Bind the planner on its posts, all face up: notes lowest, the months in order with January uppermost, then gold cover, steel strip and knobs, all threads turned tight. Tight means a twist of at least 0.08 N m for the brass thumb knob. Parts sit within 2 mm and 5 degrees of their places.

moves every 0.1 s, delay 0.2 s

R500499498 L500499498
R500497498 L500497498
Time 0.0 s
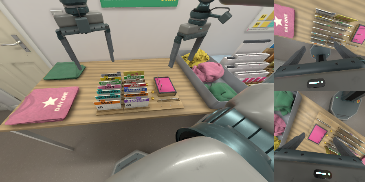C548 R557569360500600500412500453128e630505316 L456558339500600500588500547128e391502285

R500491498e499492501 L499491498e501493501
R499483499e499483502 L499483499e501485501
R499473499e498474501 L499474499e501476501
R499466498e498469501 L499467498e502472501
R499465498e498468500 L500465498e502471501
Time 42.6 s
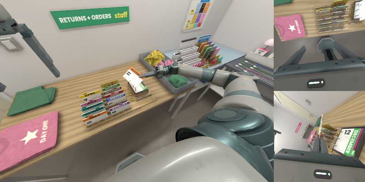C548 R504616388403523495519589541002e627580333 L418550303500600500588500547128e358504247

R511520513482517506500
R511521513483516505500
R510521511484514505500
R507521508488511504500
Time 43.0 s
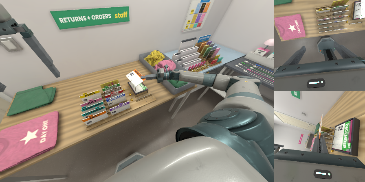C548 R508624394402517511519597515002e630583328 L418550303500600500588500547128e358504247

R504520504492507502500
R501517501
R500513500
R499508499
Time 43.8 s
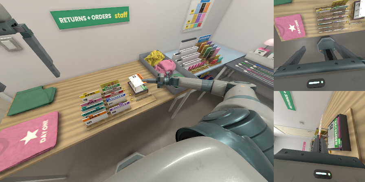C548 R510633396403516519517599502002e629589326 L418550303500600500588500547128e358504247

R500499498
hold
R500500497500499501500
R500502497
R500506497e497503502
R500510498
R500512498
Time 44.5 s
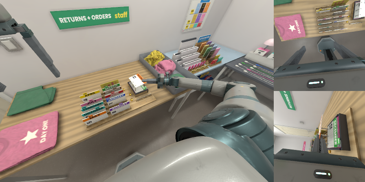C548 R510634396403515518516599502002e629589326 L418550303500600500588500547128e358504247

R500511499
R500510498
hold
hold
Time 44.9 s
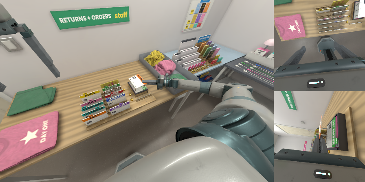C548 R510636396402512518513599504002e628592327 L418550303500600500588500547128e358504247

hold
hold
hold
R500505498501500499500
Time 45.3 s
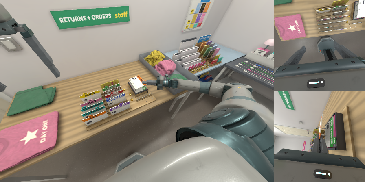C548 R510638396403515518516599502002e628592326 L418550303500600500588500547128e358504247

R500513498502500497500
R500519498502500496500
R500522498502500495510
R500517498
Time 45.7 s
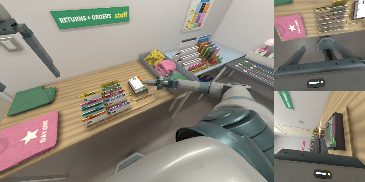C548 R510640396403516518517599504002e627592327 L418550303500600500588500547128e358504247

hold
hold
R500499498
R503498493
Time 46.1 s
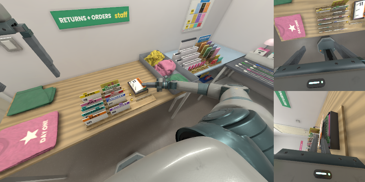C548 R510646396403519518520598505012e626594327 L418550303500600500588500547128e358504247

R508497486
R516496475
R521494467501500500503
R520490466503497499500
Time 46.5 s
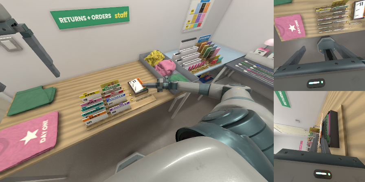C548 R512645393404519518520598505012e627593326 L418550303500600500588500547128e358504247

R514484469506494498504
R505477477511490497500
R498472484515486496504
R493469488517484495500
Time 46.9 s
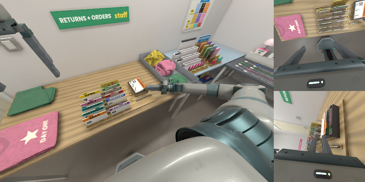C548 R517642384403520516522597509019e634587321 L418550303500600500588500547128e358504247

R490468489518483495500
R484470486519483494500
R476474481519482494500
R463480475519482494500
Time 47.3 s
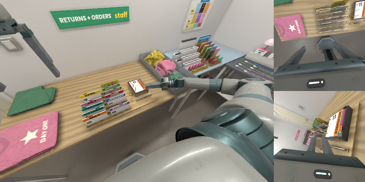C548 R516633380403523504523592531023e635580323 L418550303500600500588500547128e358504247

R452486469518482495503
R444490466518483495500
R442491465519483495500
R441492464519483494500
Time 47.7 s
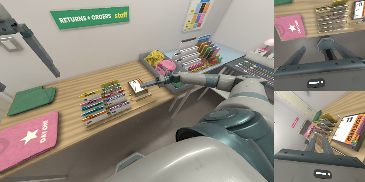C548 R504627372405530490520582553026e632580327 L418550303500600500588500547128e358504247

R442492464519483494500
R441492464519483494500e458507536
R442492465519483494500e452505538
R444493466519483495500e449502538
